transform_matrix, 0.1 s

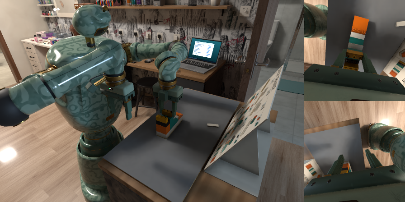R 437 -161 179, 0 0 -100, -100 -5 0, 66. L 521 20 110, 0 1 -100, 100 5 0, 47. Base. Camera 856 -522 544, -52 68 -51, 81 59 -5
right matrix: 0.046 -0.999 -0.001 0.437 -0.999 -0.046 -0.003 -0.161 0.003 0.001 -1.000 0.179; gripper: 0.066
left matrix: -0.049 0.999 -0.004 0.521 0.999 0.049 0.012 0.020 0.012 -0.004 -1.000 0.110; gripper: 0.047
base: 0.000 0.000 0.000

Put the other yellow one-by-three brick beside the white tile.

right matrix: 0.046 -0.999 -0.001 0.437 -0.999 -0.046 -0.004 -0.161 0.003 0.001 -1.000 0.180
left matrix: -0.049 0.999 -0.004 0.521 0.999 0.049 0.011 0.019 0.011 -0.003 -1.000 0.111; gripper: 0.062
